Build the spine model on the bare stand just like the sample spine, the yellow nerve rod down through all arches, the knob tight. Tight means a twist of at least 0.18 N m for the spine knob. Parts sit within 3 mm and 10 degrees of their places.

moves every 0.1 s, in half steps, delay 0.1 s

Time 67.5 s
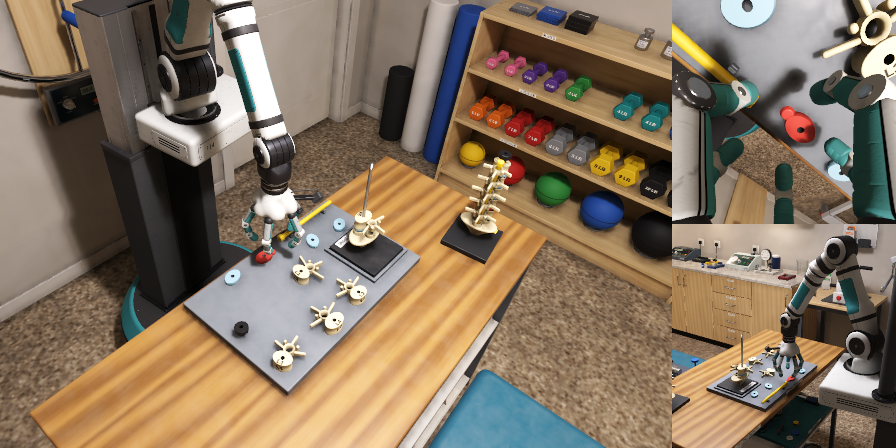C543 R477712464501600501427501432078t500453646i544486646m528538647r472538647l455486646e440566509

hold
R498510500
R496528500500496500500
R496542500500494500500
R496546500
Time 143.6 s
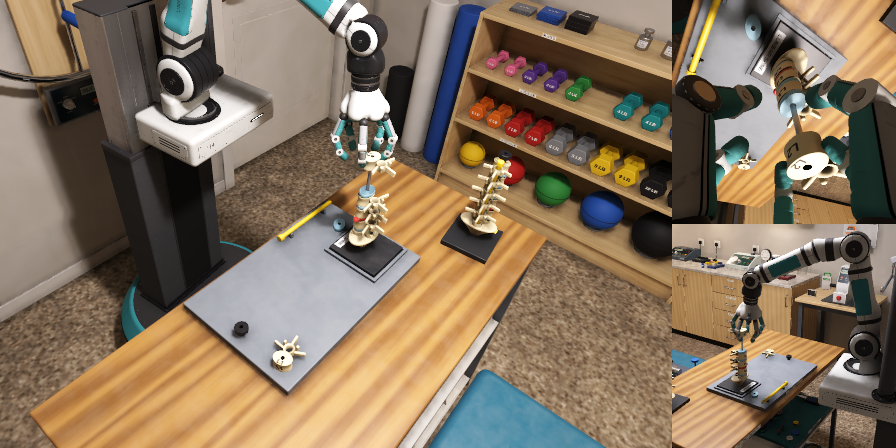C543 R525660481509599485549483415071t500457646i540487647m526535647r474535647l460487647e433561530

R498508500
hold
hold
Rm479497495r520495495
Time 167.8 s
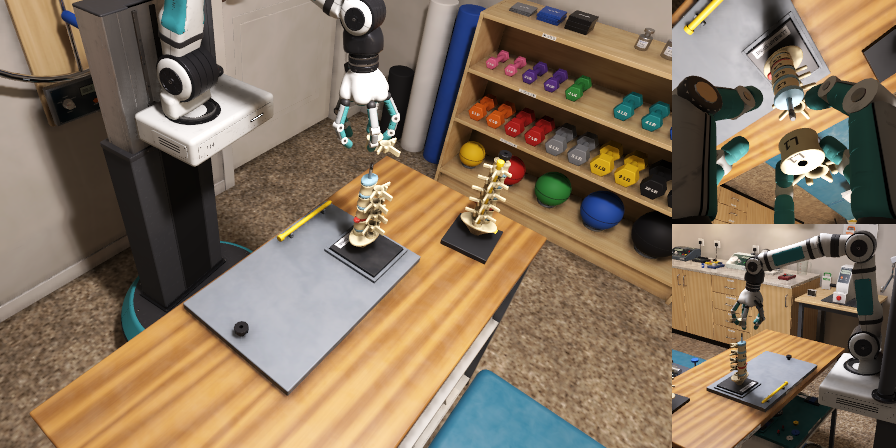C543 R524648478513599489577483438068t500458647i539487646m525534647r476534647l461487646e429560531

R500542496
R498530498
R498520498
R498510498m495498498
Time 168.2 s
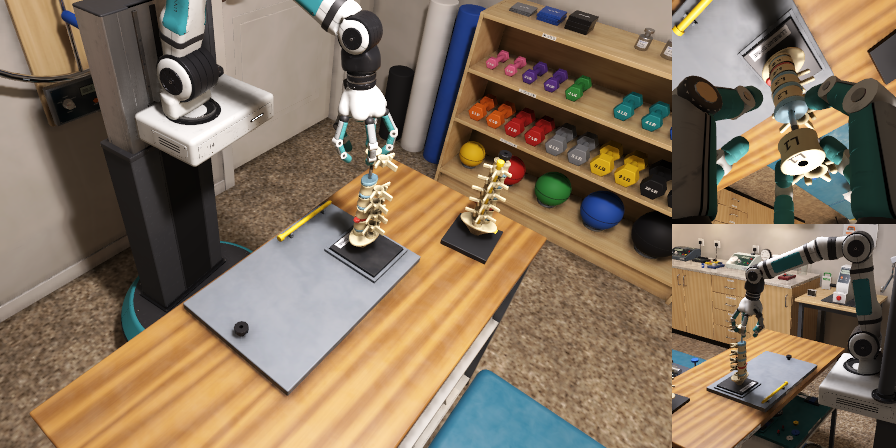C543 R525656477514598488576482437067t500458647i539487646m525534647r476533646l461487646e431560530

R498508498
Rr505500500
Rm495499499
hold
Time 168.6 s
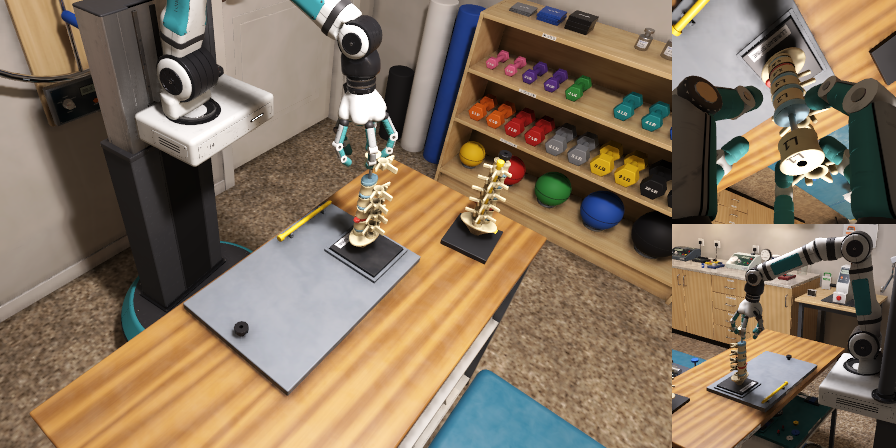C543 R525658477514598488576482437067t500458647i539487646m525533646r476533646l461487646e432561529

hold
R496506500m495499500r505499499
R496514502
R496518502
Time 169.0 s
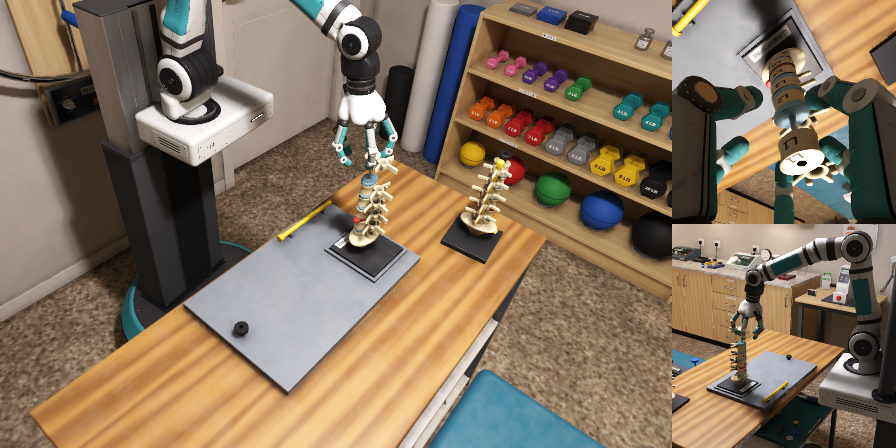C543 R525659477514598488576482437067t500458647i539487646m525533646r476534647l461487646e432561529

R498516500
R496510500
Rr505498499
Rm495498499
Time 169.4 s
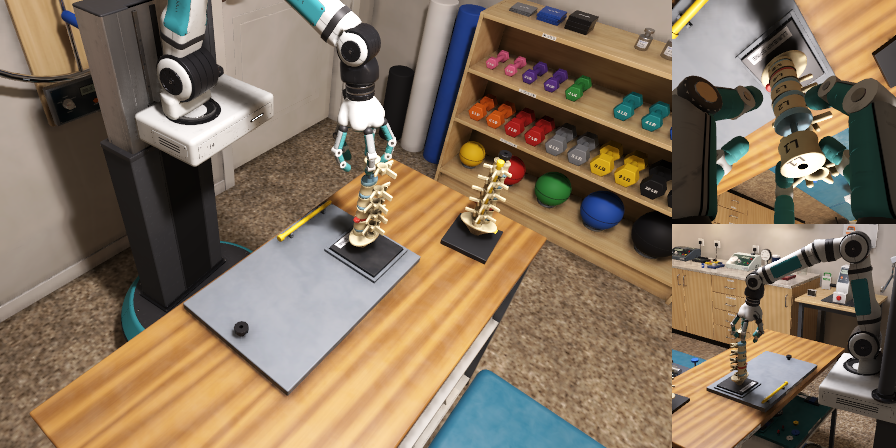C543 R525662477514598488576481437068t500458647i539487646m524534647r476534647l461487646e433561529

hold
hold
R498498500r505497499
R498498498
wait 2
R494498501m495497499r505497499
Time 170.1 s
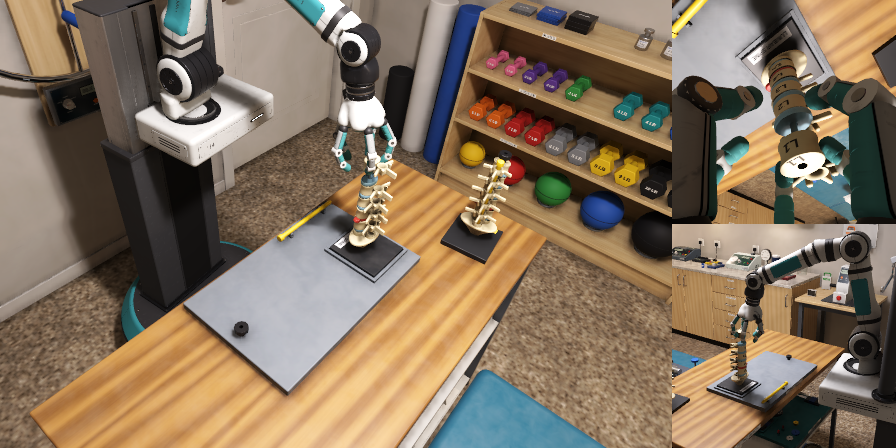C543 R525662477514598488576481437068t500458647i539487646m524534647r476534647l461487646e433561529

hold
R494500503
hold
R496498502
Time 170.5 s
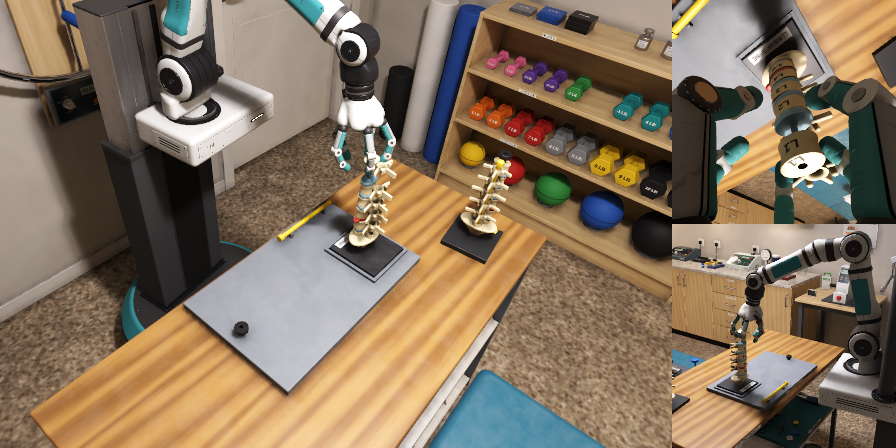C543 R525662477514598488576481437067t500458647i539487646m524534647r476534647l461487646e433561529

R498500502
R500500500
hold
R500498498r506497499
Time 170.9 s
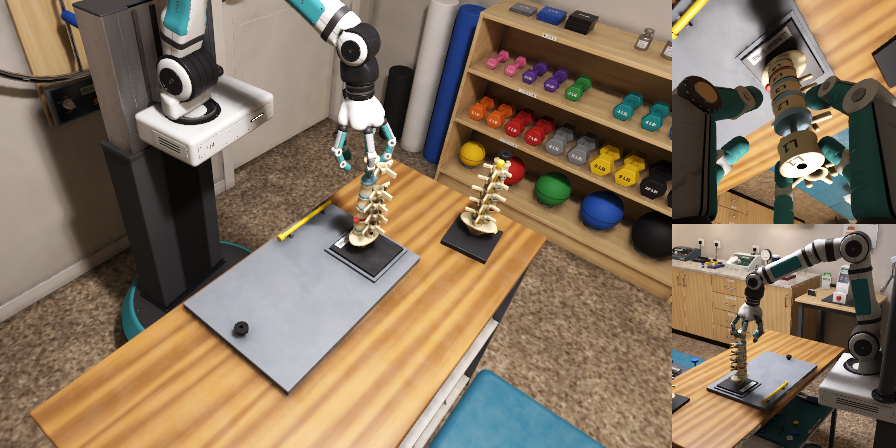C543 R525662477514598488576481437067t500458647i539487646m524534647r475534647l461487646e433561529

R498500498
Rm496497498
R494502501
hold
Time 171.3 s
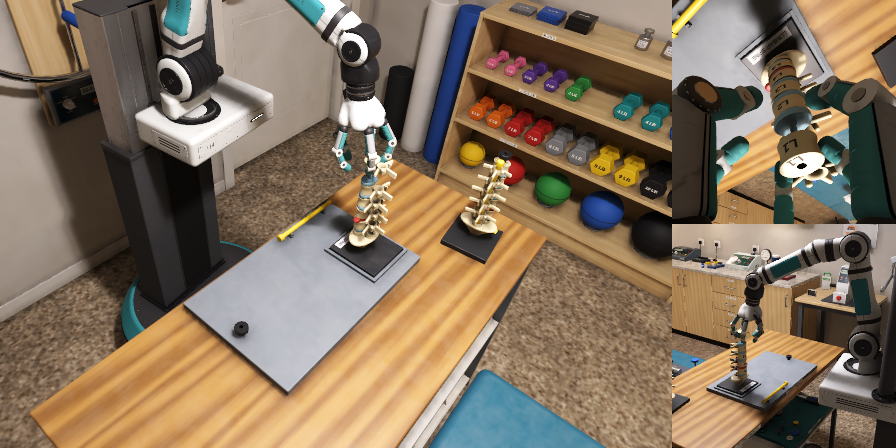C543 R525662477514598488576481437067t500458647i539487646m524533646r475533647l461487646e433561529

Rm496498499
Rr506497499
hold
Rm496498500
R498500500
R500498498
R498498498
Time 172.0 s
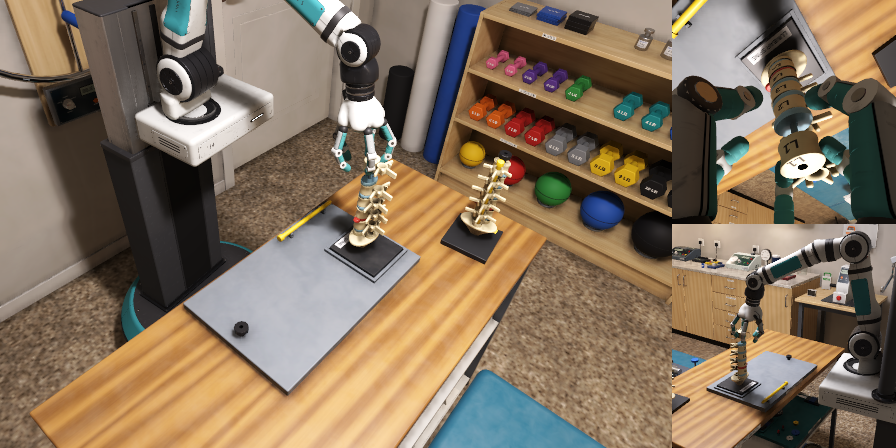C543 R525662477515598488576481437067t500458647i539487646m524534646r476534647l461487646e433561529

R494498499
R492500501
R492500503
Rr505498499
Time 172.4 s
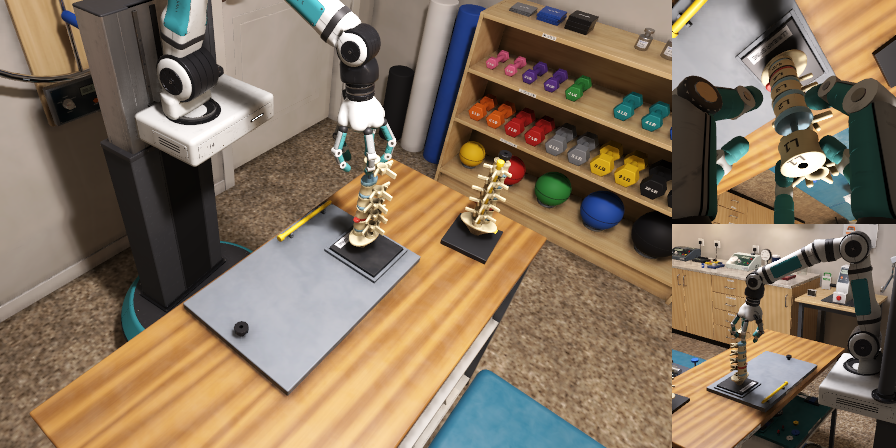C543 R525662477514598488576481438067t500458647i539487646m525533647r476533647l461487646e433561529

R496500504m495498499
R498500504
R500500504r505498499
R502500500
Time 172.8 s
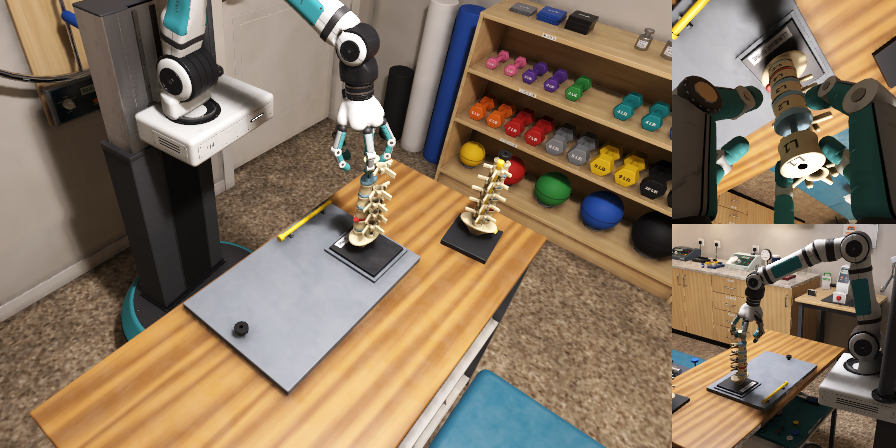C543 R525662477514598488576481437067t500458647i539487646m524534647r476534647l461487646e433561529

Rm496498499
R500498496
R498498496
R496502498
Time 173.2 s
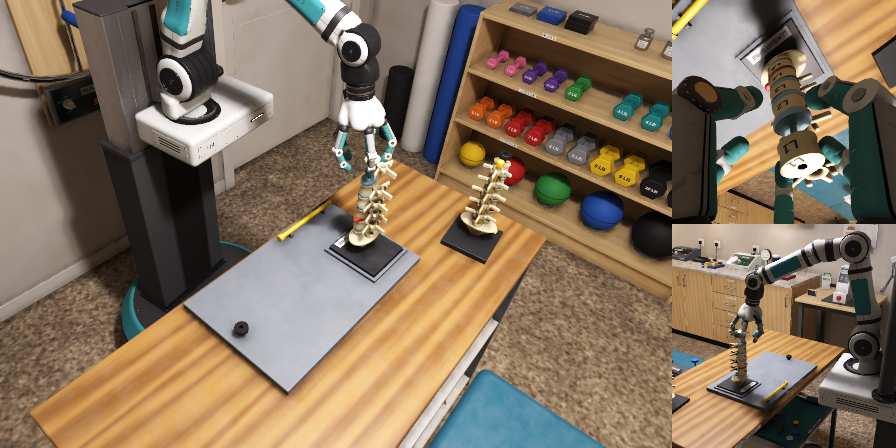C543 R525662477514598488576481437067t500458647i539487646m524533646r476533647l461487646e433561529

R494502501
R494502501
hold
Rm495499499
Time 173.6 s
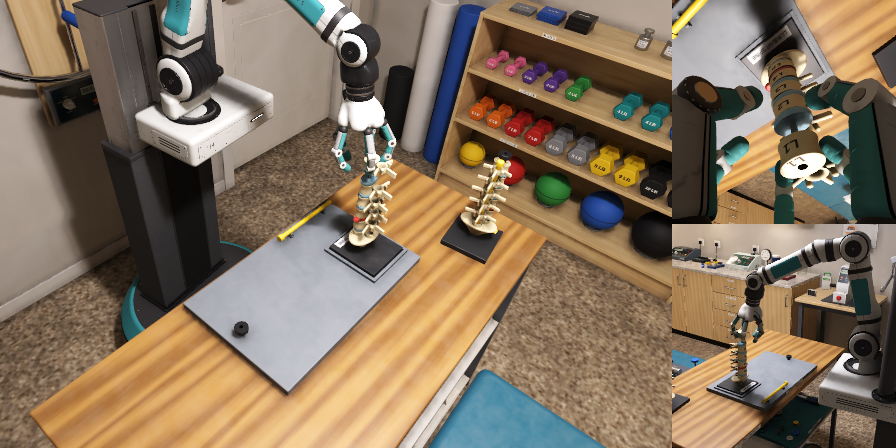C543 R525662477515598488576481438067t500458647i539487646m525533646r476533647l461487646e433561529

Rr504498499
Rr504499499
R500500498
R500498496
R498498496m495499500
R494498497
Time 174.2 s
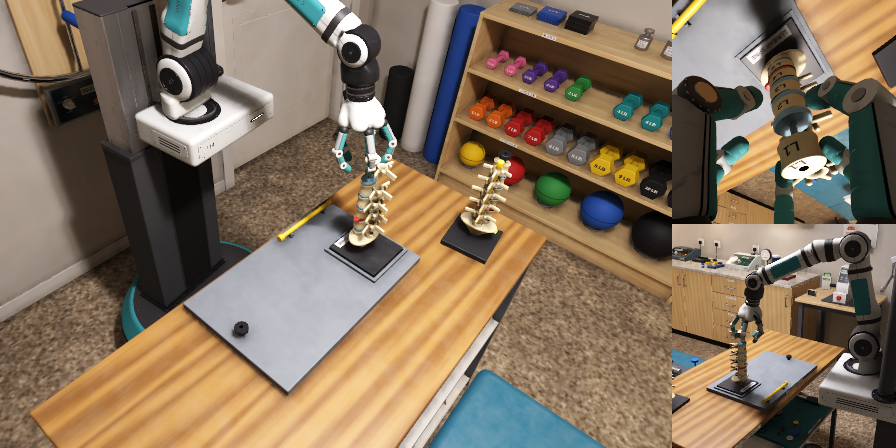C543 R525663477514598488576481438067t500458647i539487646m524533646r476533646l461487646e433561529

R492498499
R490498503
R492498505r503499500
R494500505
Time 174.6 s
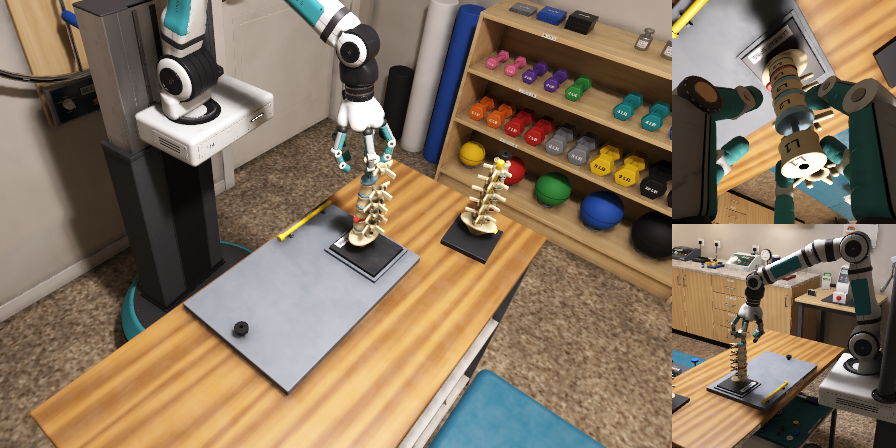C543 R524662477514598488576481438067t500458647i539487646m525534647r477533646l461487646e433561529

R498500504
R502500504m495497498r503498499
R502500500
R502500498
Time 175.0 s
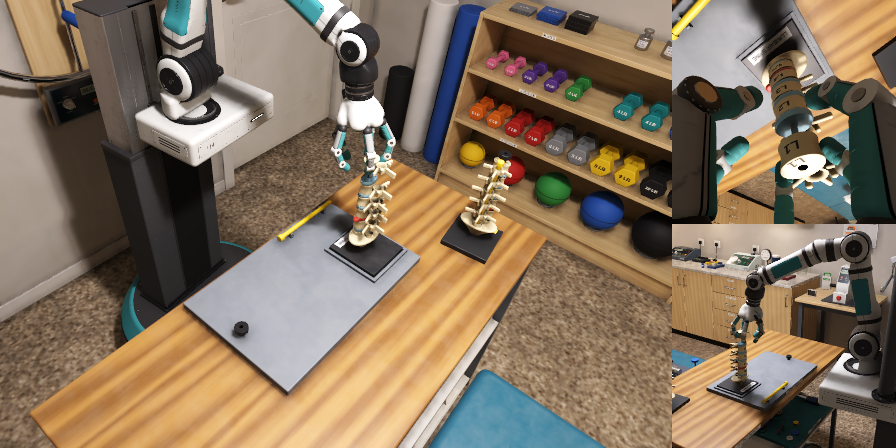C543 R525662478514598488576481437068t500458647i539487646m524535647r475534647l461487646e433561529

R502498496
R499498494m497498499r505498499
R496500496
R492502501
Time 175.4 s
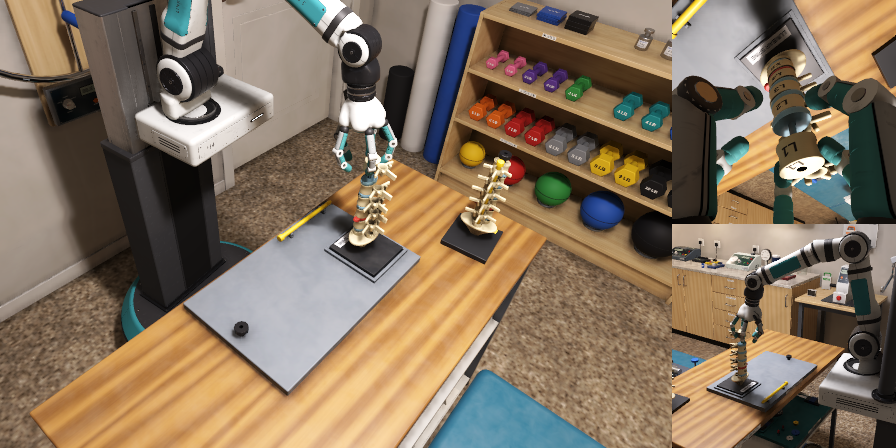C543 R525662477514598488576482437066t500458647i539487646m523533646r475533646l461487646e434561528

Rm497499500
Rr504499500
hold
hold
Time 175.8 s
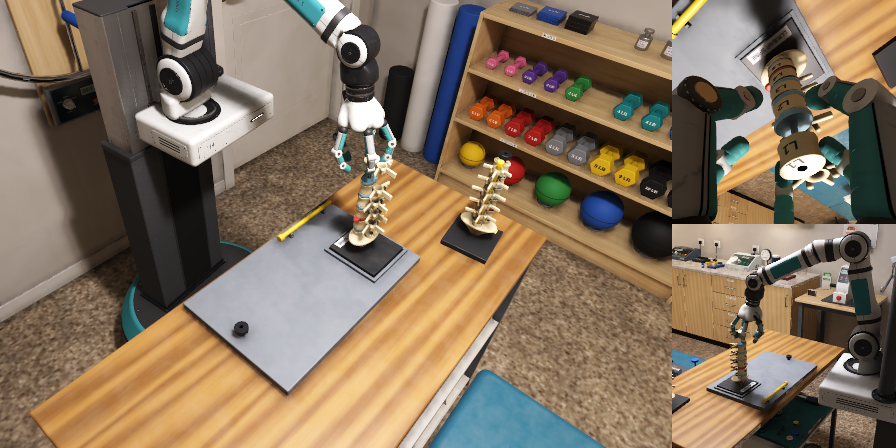C543 R525663477514598488576481437067t500458647i539487646m524534646r476534647l461487646e433561529

R496498500
R498496500
R498494500
R496494502
hold
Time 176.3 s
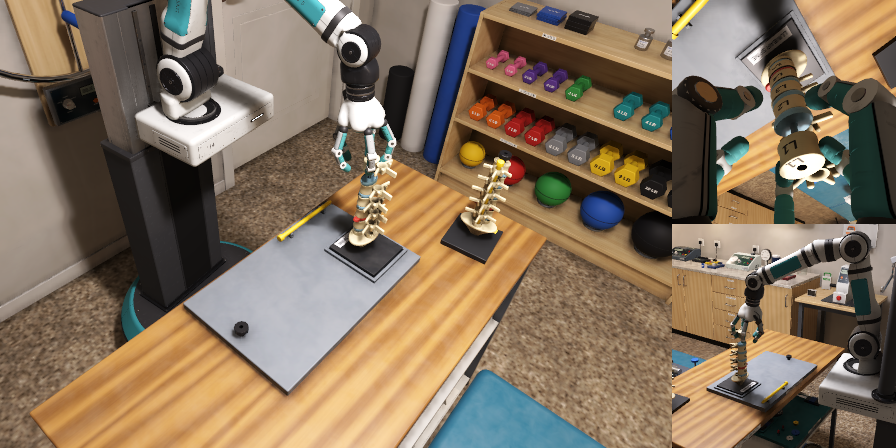C543 R525662477514598488576482437067t500458647i539487646m524534647r476534647l461487646e433561529

hold
Rm497498499
Rr504498498
hold
R496500500
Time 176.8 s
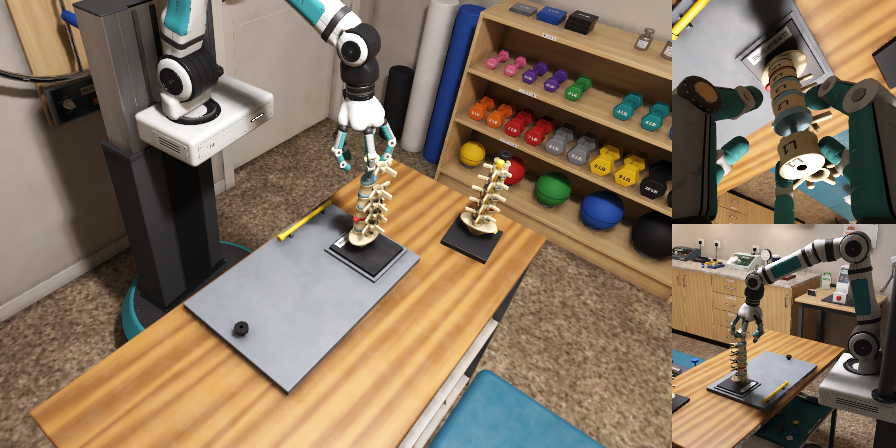C543 R525662478514598488576482437067t500458647i539487646m524534647r476534647l461487646e433561529

R498502500m498498499
R498504498r504497499
R496504500
hold
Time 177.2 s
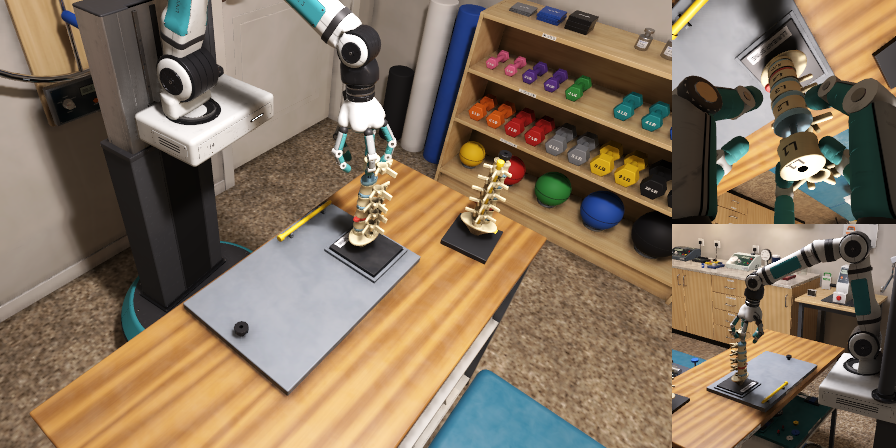C543 R525663477514598488576481437067t500458647i539487646m524533646r476534646l461487646e433561529

R496500500m497498500r503497499
hold
hold
R494498501500494500500r503497500
R494498501500490500500
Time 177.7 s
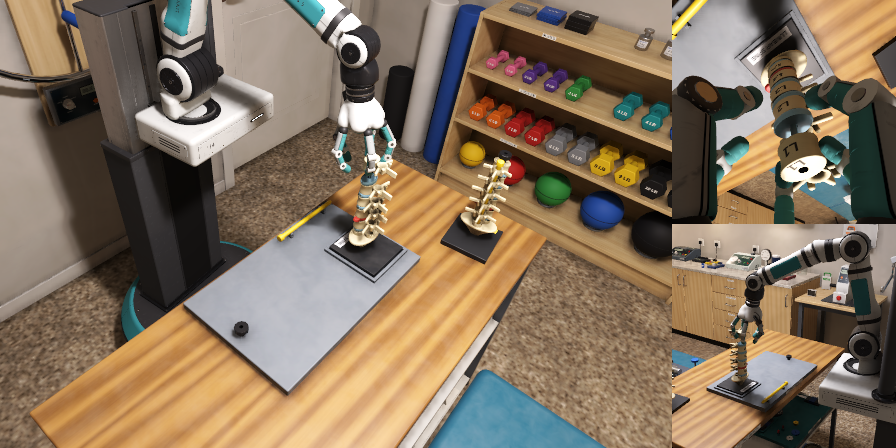C543 R525663477515598488576481438067t500458647i539487646m524533647r476534646l461487646e433561529

R494498499502492500500
R494498499502498500500
R496498500500512500500
R500500502500522500500
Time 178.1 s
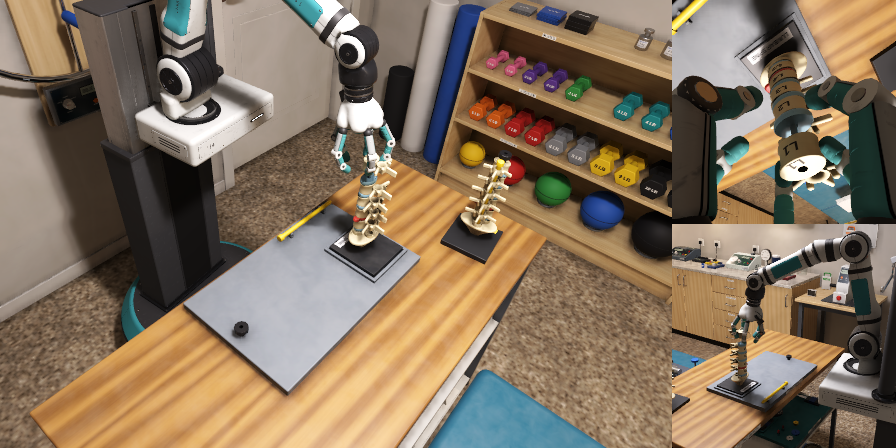C543 R524663477515598489578481440067t500458647i539487646m524534647r476533647l461487646e433561529

R500500502500516500500m497498499
R498498500500504500500
R496498498500488500500
R496498496500480500500
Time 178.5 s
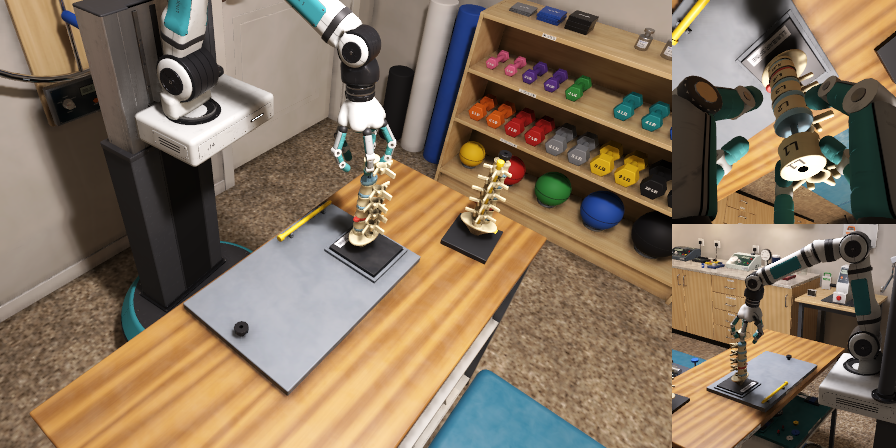C543 R525663477514598488573481434067t500458647i539487646m524533647r476533647l461487646e433561529

R498498498500484500500
R498498500500496500500r503498499
R498500504500510500500
R499500506500520500500
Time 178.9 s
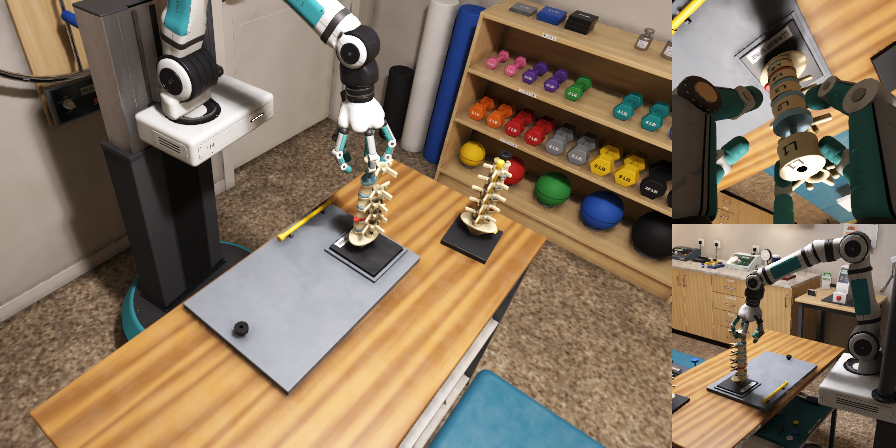C543 R525663477515598489578481440067t500458647i539487646m524533647r476533647l461487646e433561529

R498498504500516500500
R496498502500504500500m498498499r504498499
R494498499500490500500
R492498497502480500500
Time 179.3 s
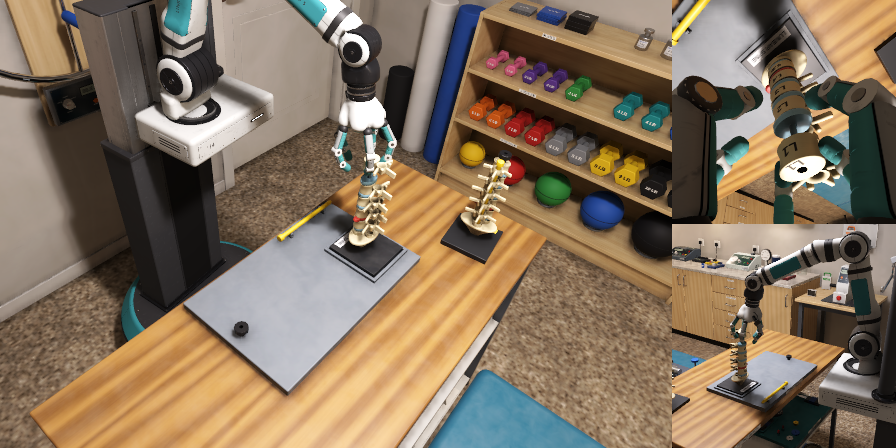C543 R525663478514598487573481435067t500458647i539487646m524533646r475533647l461487646e433561529

R494500497502490500500
R496500498500504500500
R498498500
hold
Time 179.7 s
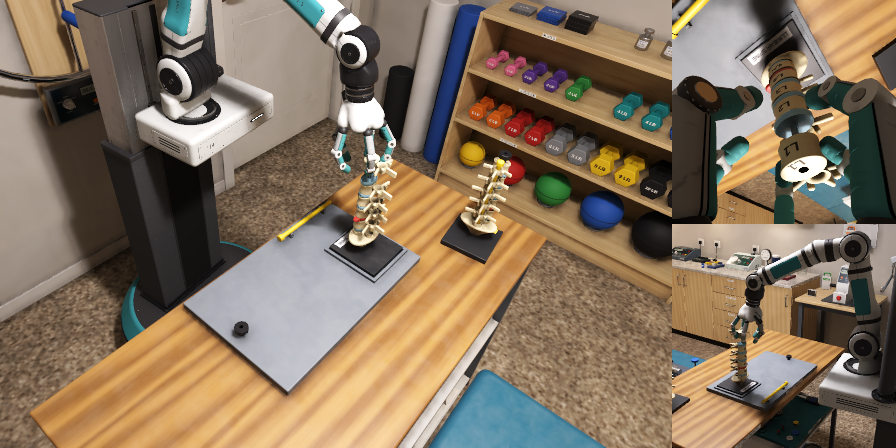C543 R525663477514598488576482438067t500458647i539487646m525534646r476534646l461487646e433561529

R498500500
hold
hold
R496500500m497498500
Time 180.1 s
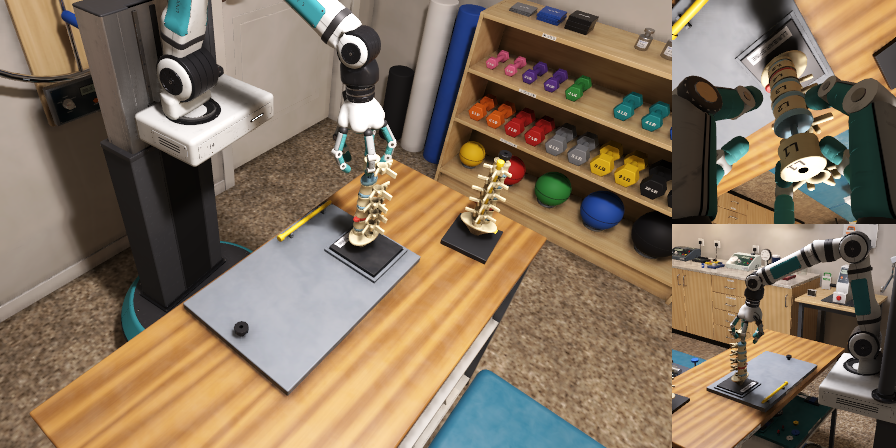C543 R525663477514598488576482438067t500458647i539487646m525533646r476534646l461487646e433561529

hold
hold
R496496500
R496494500
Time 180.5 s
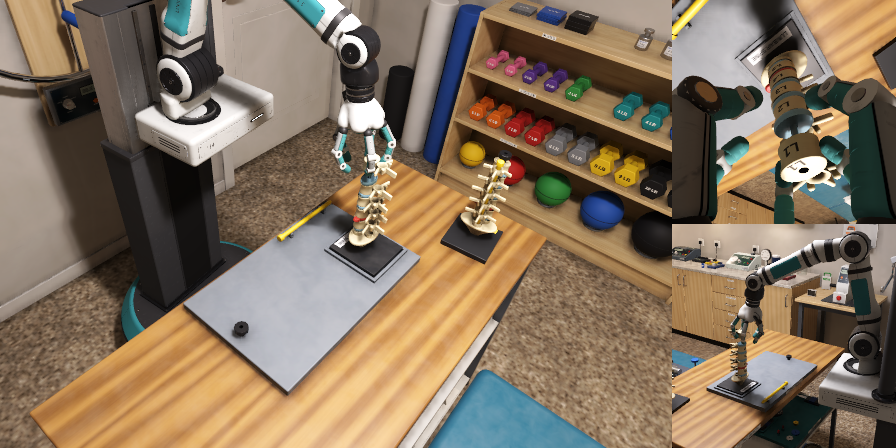C543 R525663477514598488576482438067t500458647i539487646m525534647r476534646l461487646e433561529

R496494502
hold
hold
Rm497498499r503498499
hold
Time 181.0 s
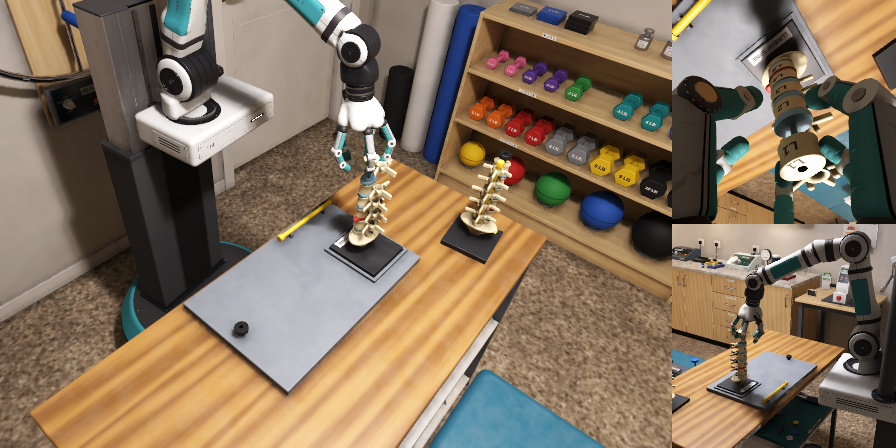C543 R525663478514598489576482438067t500458647i539487646m524533647r475533647l461487646e433561529

hold
R498496498
R500496496
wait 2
Rm497499499
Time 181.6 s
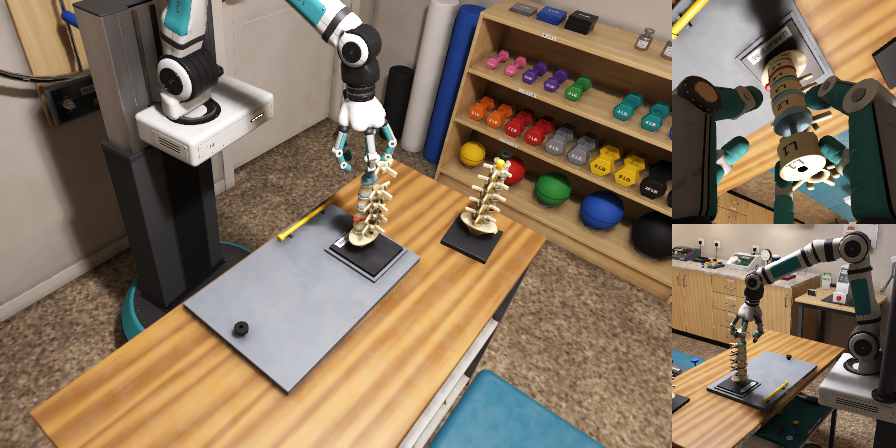C543 R525662477514598489576482438067t500458647i539487646m524533647r476533646l461487646e433561529

Rr503499500
hold
hold
hold
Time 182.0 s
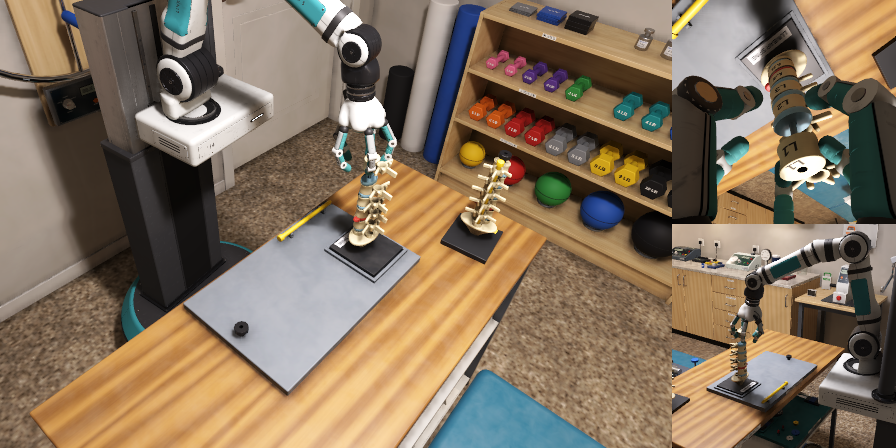C543 R525662477514598488576482438067t500458647i539487646m524533646r476533647l461487646e433561529

R498498498
hold
Rm497500499
hold
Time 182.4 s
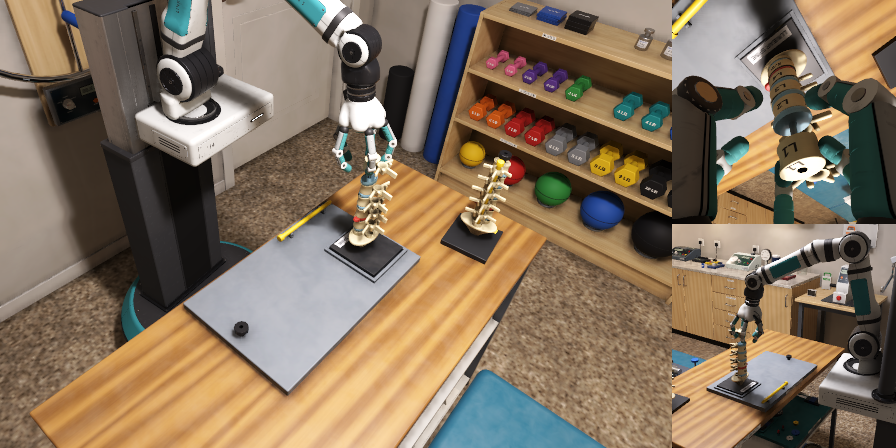C543 R525662477514598488576482438066t500458647i539487646m524533646r476533647l461487646e434561528

R496498500498500498500
R496500500493500491500m498500500
R494504503488500483500
R494502503490500485500r503500499
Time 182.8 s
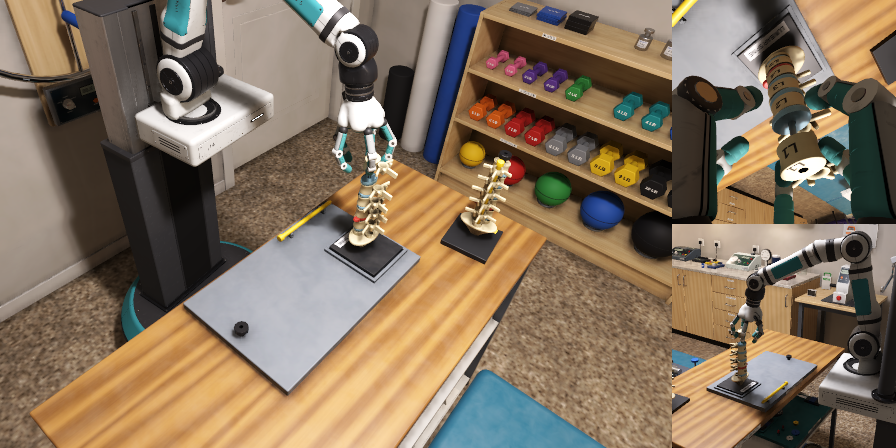C543 R525663477518597485575476438066t500458647i539487646m524534646r476533647l461487646e432561529

hold
hold
hold
R496498500
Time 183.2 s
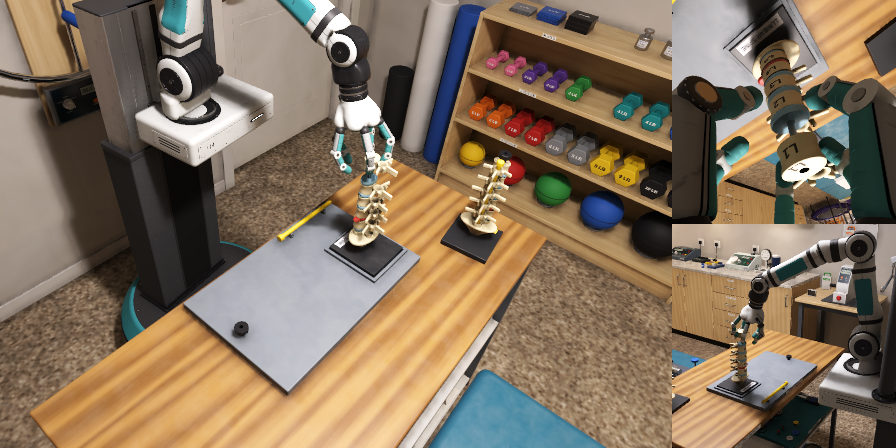C543 R525663477523596482574471439067t500458647i539487646m524534646r476534646l461487646e429560531

R496498500498500500500r502499500
R496500500496500496500
R496502500495500492500m499498500
R496504500495500491500
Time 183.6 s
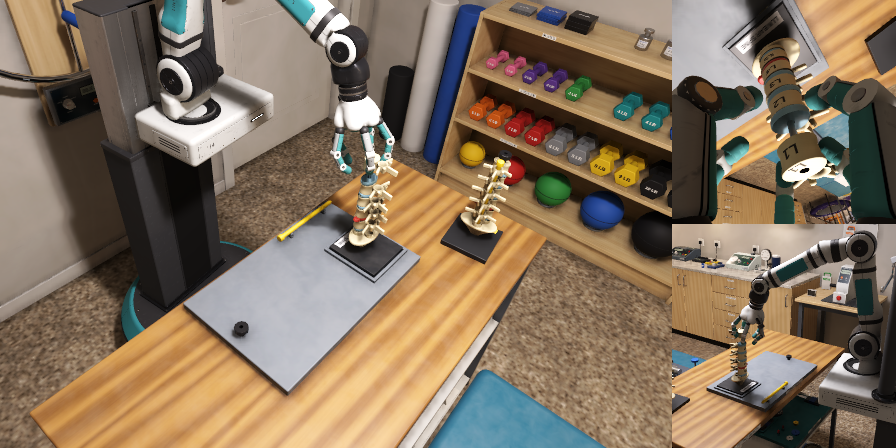C543 R525663477524595480573469440067t500458647i539487646m524534646r476534647l461487646e429560531

R496504498493500493500r502498499
hold
R498502500498500498500
Rr501498499
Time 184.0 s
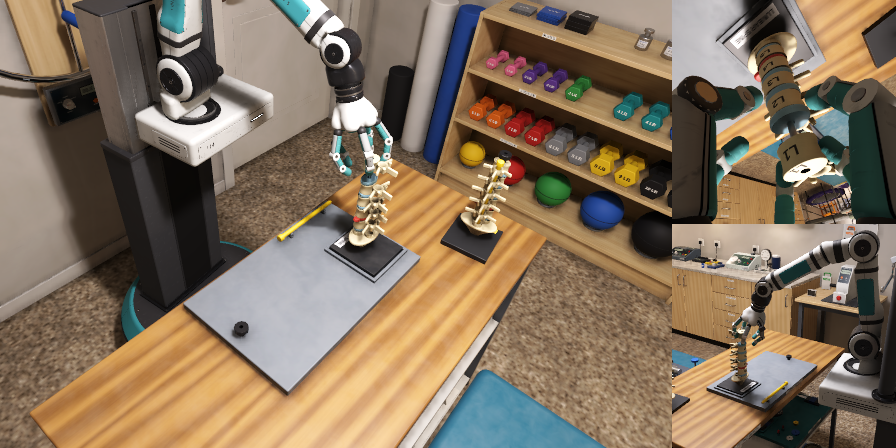C543 R525664477528593477572464441067t500458647i539487646m524533647r476534647l461487646e427560532

R496500500
hold
R496500500r501498500
Rm500499499
R496500500
R496500500
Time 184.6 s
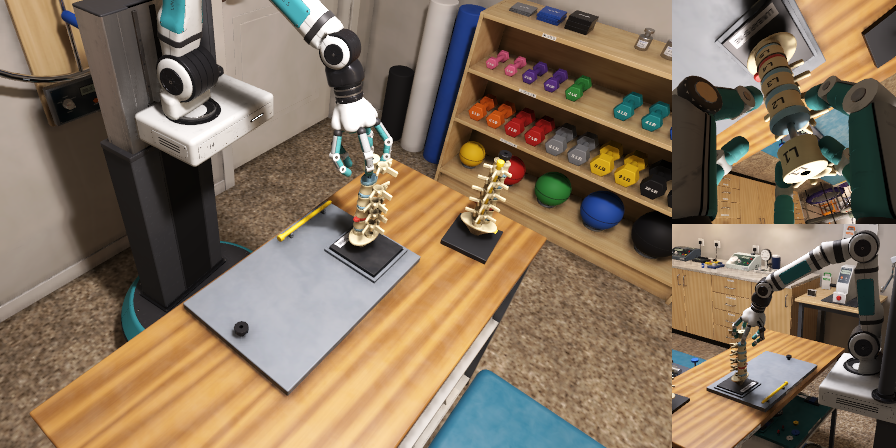C543 R525665477528593477572463441067t500458647i539487646m524533647r476534646l461487646e427560533

hold
Rm499499500
hold
R496498500500502498500
R496496500500504498500
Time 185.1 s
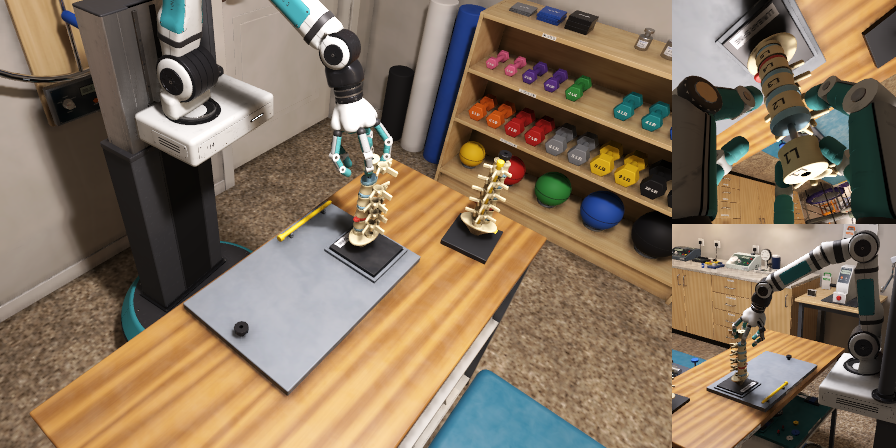C543 R525665477528593477572463441067t500458647i539487646m524534646r476533647l461487646e427560533

R498494500500506500500
R500494500500508500500m499498500
R502496500500508500500
R500496498
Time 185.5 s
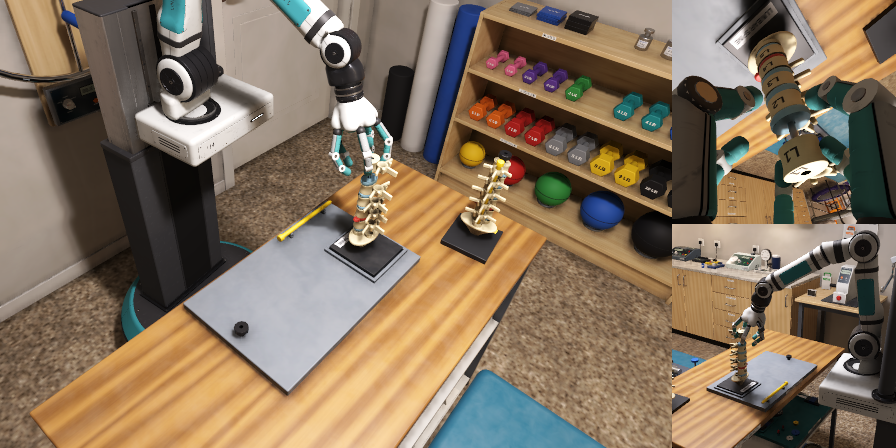C543 R525664477528593475569463438067t500458647i539487646m525534647r476533647l461487646e427560533

hold
hold
Rr501500500
R500498498
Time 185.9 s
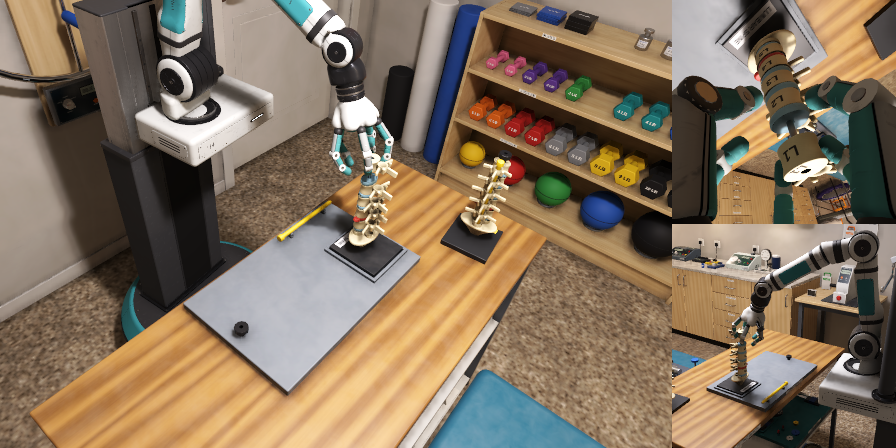C543 R526664477527593475568463437066t500458647i539487646m525533647r476532647l461487646e427560533

hold
R500498498m499500500r501501500
hold
Rm499501500
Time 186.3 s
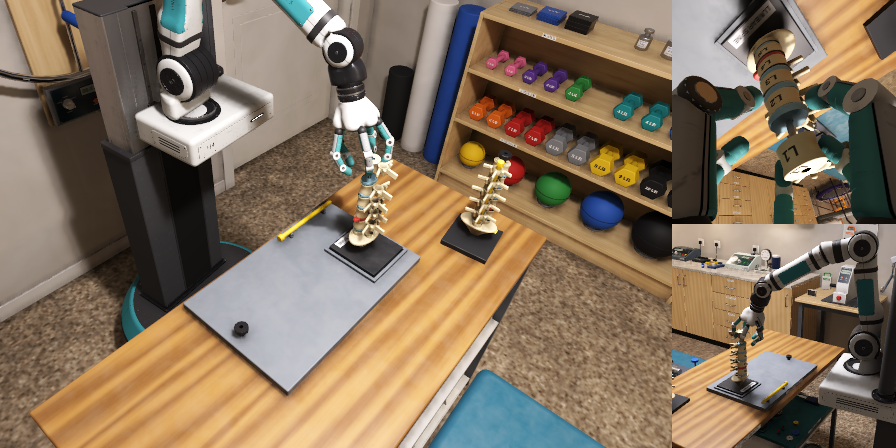C543 R526664477527593475568463437066t500458647i539487646m524532647r476533647l461487646e427560532

Rm500501500
Rt500498500i502499500m502502500r499502500l498500501
R494498503t500497500i503499500m503503500r498503500l497499501
R492498505502498502500t500498500i502500500m502502500r498502500l499500500
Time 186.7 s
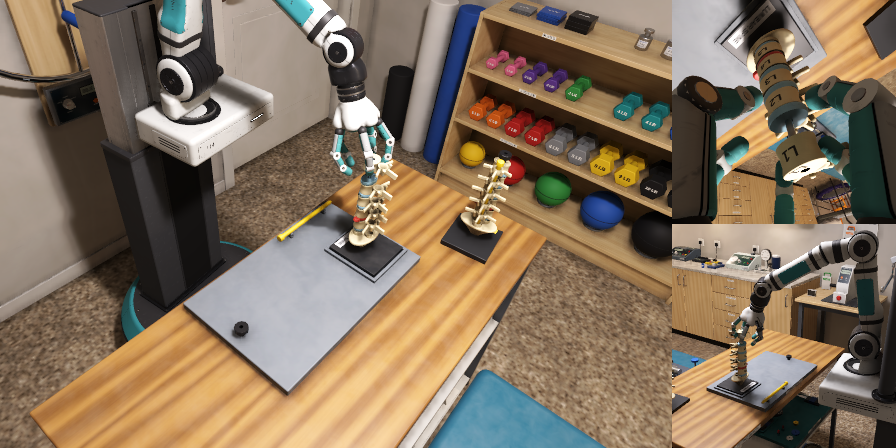C543 R526664477527593475568463437067t500458647i539487646m524533647r476533647l460487646e427560532

R491496505507496507500t500496500i504499500m502504500r497503500l496499500
R489494505509494509500t500499500i502500500m501501500r499501500l498499500
R489494505509492511500t500496500i504498500m502504500r497503500l495498500
R487494506509492511500t500499500i502499500m501501500r499501500l498499500
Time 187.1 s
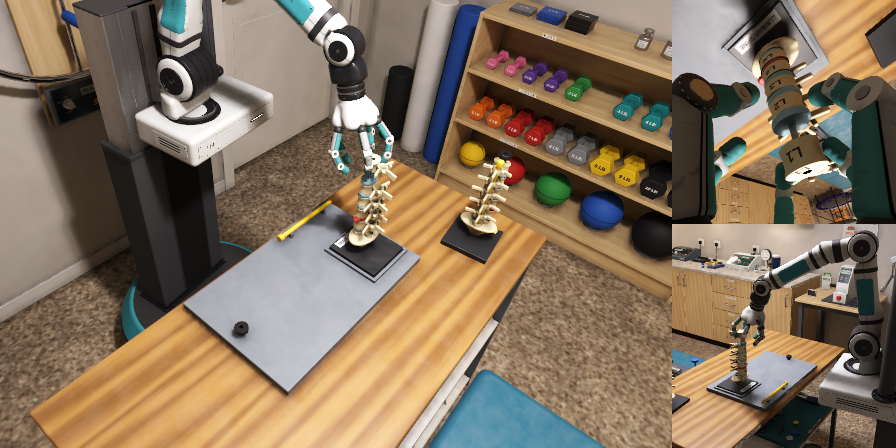C543 R524664478524595479571468437075t500454647i543486646m527537647r474537647l457486647e427560532

R487494506509494511500t500496500i504498500m503504500r497504500l496499500
R487494506509494509500t500494500i505498500m503504500r497505500l495498500
R490492501507494509500t500495500m503504500
R494494499507494507500l497499500
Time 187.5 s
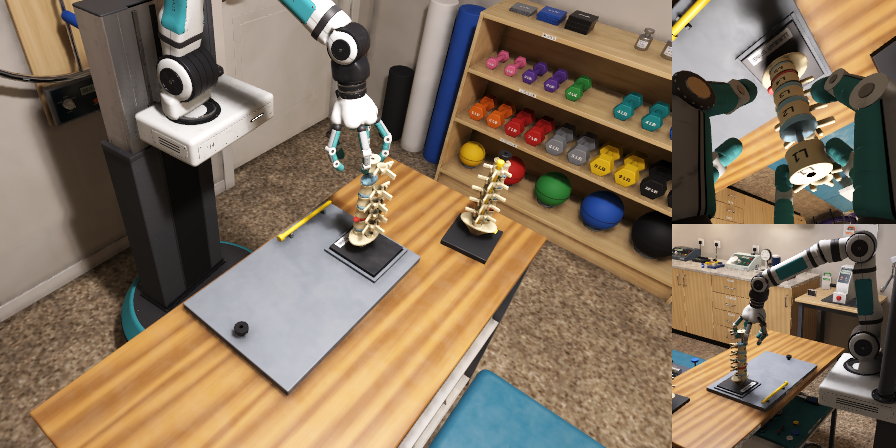C543 R522663480517598486576478439083t500451647i547485646m529540647r471540647l453485647e429560531

Ri502500500r499501500
hold
hold
Rt500501500i499500500m499499500r501499500l501501500
Rt500505499i494502499m496495499r504495499l506502499
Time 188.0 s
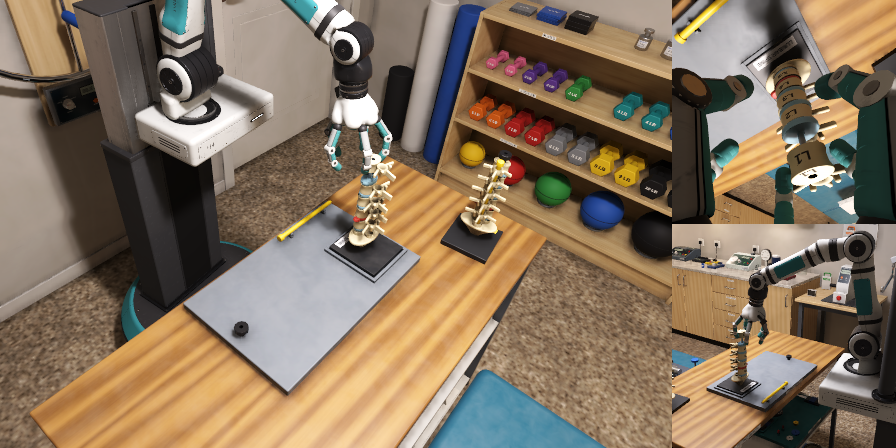C543 R522662480514598490579482441089t500448647i550484646m531542647r469542647l451484647e430560530

R498498500500500502500t500501500i499500500m499499500r501499500l501501500
Rt500502500i497501500m498497500r502497500l503501500
R498498498500500500500t500505499i493502499m496494499r505494499l507502499
Rt500510498i487504497m492489497r508489497l513504497
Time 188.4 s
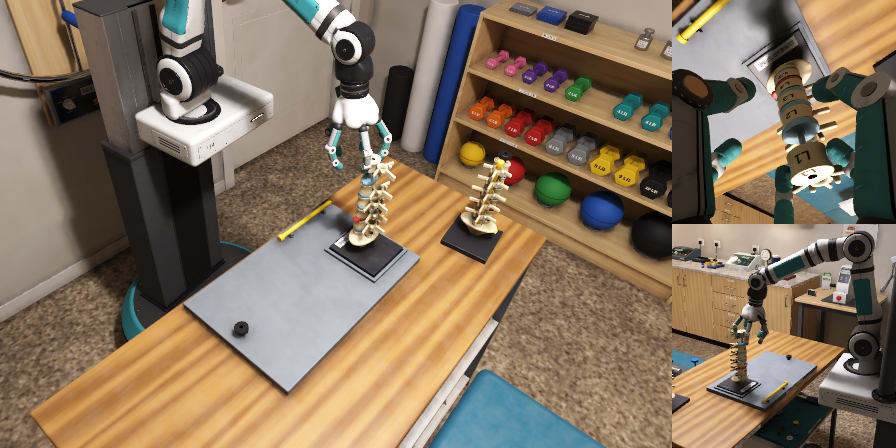C543 R522662480513599490579483441083t500450646i547485646m529539647r471540647l454485646e431560530

Rt500511498i485505497m491488497r509487497l515505497
Rt500498501i503499501m501503501r499503501l496499501
R498496500t500496502i505498503m503504502r499504502l494498502
R500496498t500496502i507498503m504506502r497507502
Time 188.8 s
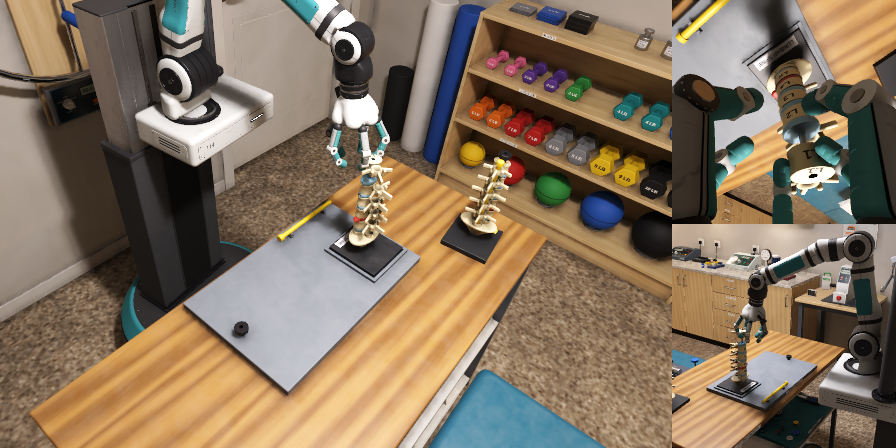C543 R521662480514599490579483441066t500458645i537488645m523532645r475532645l463488645e430560530

R502498496i502500501m500501501r500502501l499499501
R504498496t500503499i495502499m497496499r504496499l505502499
Rt500508498i489504497m493490497r508490497l511504497
R500498498498500498500t500512497i483505495m489486495r512486495l516505495
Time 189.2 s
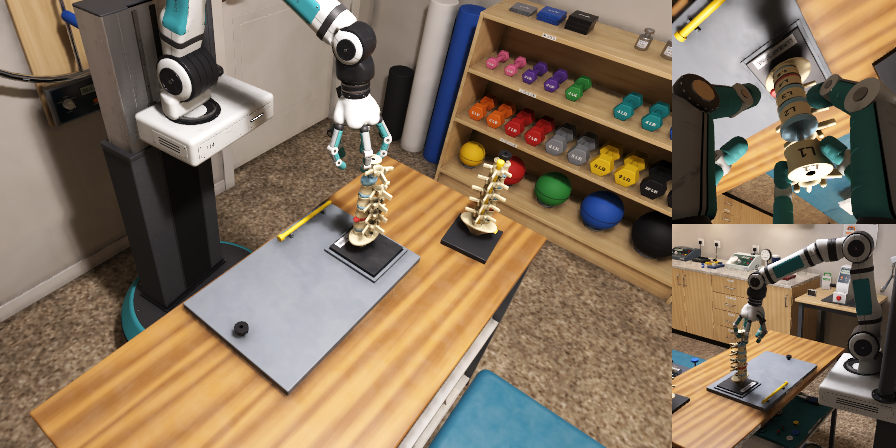C543 R522662479514599490579483441069t500457646i539487646m525533646r474533646l461487646e431560530

R498498498498500496500r511488495l514504496
R498498500497500494500t500496502i507497503m502507503r500506502l493497503
Ri512496504m507513504r496512503l488496504
R498500500498500498500m508516505r495516504
